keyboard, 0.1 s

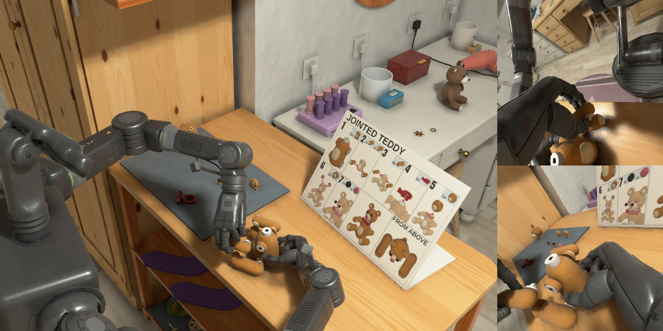R 57 986 937, -81 40 43, 46 -4 89, 31, tips 20 12 125, 15 72 125, 7 45 63, -10 43 56, -22 42 51. L -53 935 913, 14 99 0, 27 -4 96, 22, tips 15 -28 124, 23 -65 125, 7 -65 125, -10 -43 56, -22 -42 51. Base. Camera 1028, 0 61 80, 100 1 0

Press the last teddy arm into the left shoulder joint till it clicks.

R> x15 L> d6 f3 s6 k1 e3 l2 x15
